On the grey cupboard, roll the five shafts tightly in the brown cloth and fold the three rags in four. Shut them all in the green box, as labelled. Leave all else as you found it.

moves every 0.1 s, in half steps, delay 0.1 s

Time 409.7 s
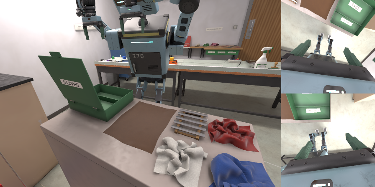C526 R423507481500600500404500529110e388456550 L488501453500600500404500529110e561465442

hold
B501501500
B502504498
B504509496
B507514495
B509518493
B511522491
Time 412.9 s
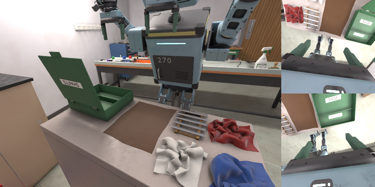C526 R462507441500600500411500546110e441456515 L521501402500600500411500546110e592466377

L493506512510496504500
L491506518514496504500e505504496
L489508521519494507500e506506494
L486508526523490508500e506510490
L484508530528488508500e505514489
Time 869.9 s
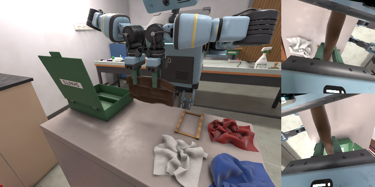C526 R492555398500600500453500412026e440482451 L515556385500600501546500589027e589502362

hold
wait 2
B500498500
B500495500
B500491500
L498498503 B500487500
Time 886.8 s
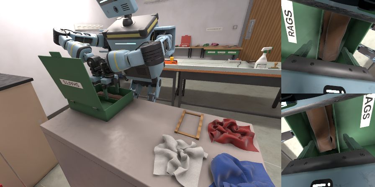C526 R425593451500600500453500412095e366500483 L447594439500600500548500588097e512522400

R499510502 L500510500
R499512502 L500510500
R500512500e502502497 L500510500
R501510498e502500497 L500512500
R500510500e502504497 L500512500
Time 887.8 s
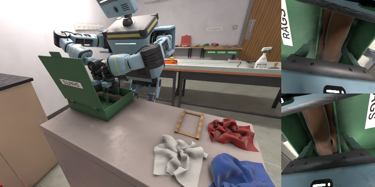C526 R425598451500600500452500412095e366503481 L447599439500600500548500588097e512525401

hold
hold
R499500497 L499500497
R499500494 L498500496500498500500
R497500493 L497500493
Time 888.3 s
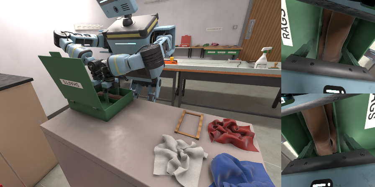C526 R424598451500600500452500412095e366503481 L447599438500600500547500588097e512526401

R495500492 L497500493
R497500493 L496500495
R497500493 L496500495
R497500493 L497500493
R497500493 L497500493
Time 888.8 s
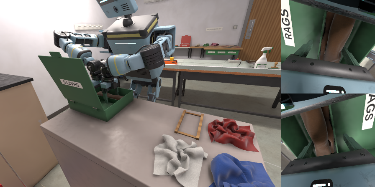C526 R424598449500600500452500412096e366504481 L446599437500600500547500588097e512526401

R495500492 L497500493
R495500492 L497500493
R496500495 L496500495
hold
hold
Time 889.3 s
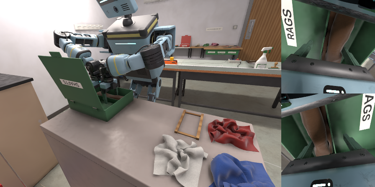C526 R423598448500600500452500412096e366504481 L446599435500600500547500588097e512526400

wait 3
R499502497 L499500497
R498502496 L498502496
R498500496500498500500 L498502496
R499500494 L498500496
R497500493 L497500493
hold
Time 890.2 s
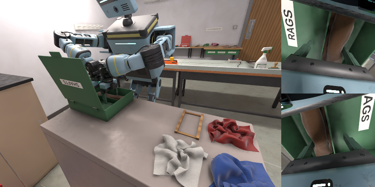C526 R423598447500600500453500412096e366504481 L445599435500600500547500588097e512525401

R496502495 L498502496
R496502495 L498500496e497492501
R498500496 L496500495
R499500494 L497500493
R499502494
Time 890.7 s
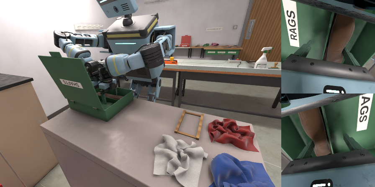C526 R422598446500600500453500412096e366504481 L445599434500600500547500588097e511524401

hold
hold
hold
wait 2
R501500503 L502500501
R501500506 L502500504
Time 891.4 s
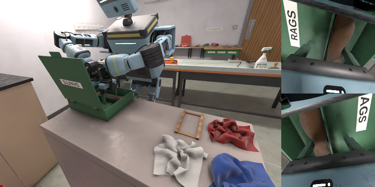C526 R422598445500600500453500412096e366504481 L445599433500600500547500588097e511525401

R501498506499502502500 L503500507498502499500
R503494507 L503496507
R502478504 L501478506
R500462500e500472507 L501460503
R500452500 L500452500
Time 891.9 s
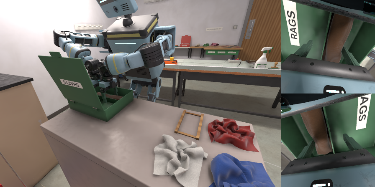C526 R422594446499600500452499412095e366500482 L445594435500600499548501588097e511522400

R501452503500500500492 L500450500500500500492
R499450502 L500450500
R498450499500500500485 L501450498501500498484
R498450499 L501450498e503466499
R498454499 L501454498
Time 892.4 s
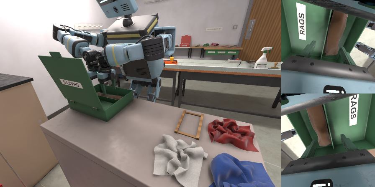C526 R422580447499600499452499412080e365493487 L445581434501600500548500588080e513514400

R497472501 L501470498
R500492500
R500500500
hold
R499496497500500500485 L502498497500500500485
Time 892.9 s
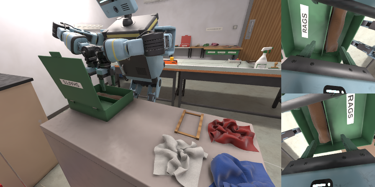C526 R422576447499600499452499412080e364491488 L446577434501600500548500588080e513512400

R497476486 L518478476
R493456474500498500471e507478504 L535458451501498503476
R491448469501498498500e505474508 L545450441
R494448465501498498495 L546452442500498500495
R502462463 L549464437
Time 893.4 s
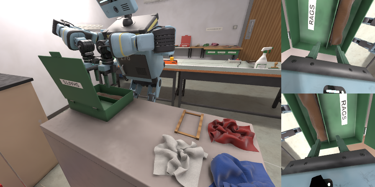C526 R420565440500600500453500411047e365486489 L455567422499600500547501589046e527507397

R512478463500500500496 L554480430501500498497
R517484459 L556486426e575492498
R518482457500500500497 L558486428500500500496
R518484460 L556486429
R517484461500500500496 L558486428500500500497
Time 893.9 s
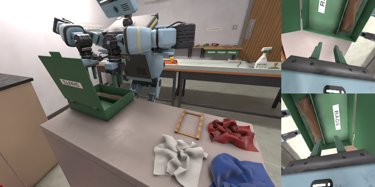C526 R424560430501600500453500411040e370486484 L469562405500600500547500588039e543506396

R516484460 L558486428
R515486462e528494478 L554488433
R509490478 L531492458
R503496492 L510498488
hold
